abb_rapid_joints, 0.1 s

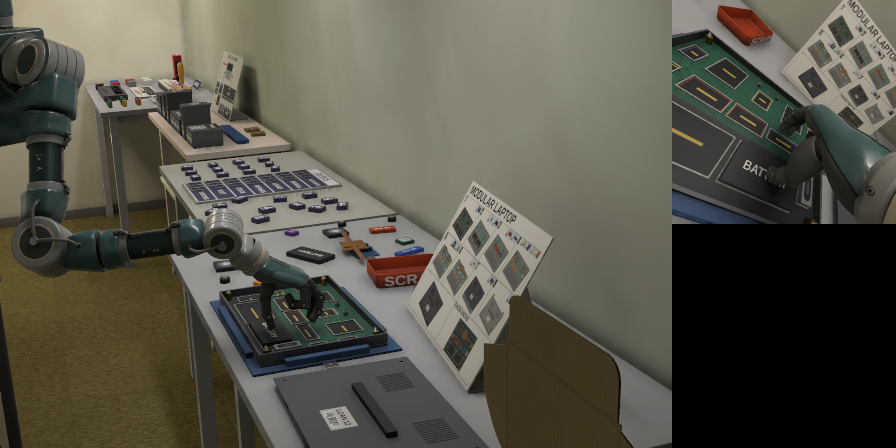R joints -25 17 55 98 44 -56 -21, 253 -564 44, 7 -3 -100, 87 -49 8, 62, tips 15 7 124, 23 84 125, 6 84 125, -10 41 65, -22 39 59. Torso joints 812. Base. Camera -902 -1751 704, 71 65 -28, 67 -74 -4
MoveAbsJ [-25.0,16.5,54.8,98.4,43.8,-56.4,-21.3], vmax, fine, tool0;
g_MoveTo 62.3;
Set_thumb [15.3,6.7,123.9];
Set_index [23.4,83.9,125.4];
Set_middle [6.2,84.0,125.3];
Set_ring [-9.8,40.5,65.3];
Set_little [-21.6,39.2,59.1];
Set_torso [812.4];
Set_base [0.0,0.0,0.0];

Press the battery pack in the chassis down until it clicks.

MoveAbsJ [-24.9,15.0,54.5,96.8,45.1,-53.0,-24.2], vmax, fine, tool0;
g_MoveTo 47.0;
Set_thumb [14.3,13.7,124.9];
Set_index [23.4,83.5,125.3];
Set_middle [6.3,83.5,125.3];
Set_ring [-9.8,40.5,64.7];
Set_little [-21.3,38.7,59.4];
Set_torso [811.2];
Set_base [0.0,-0.1,0.0];
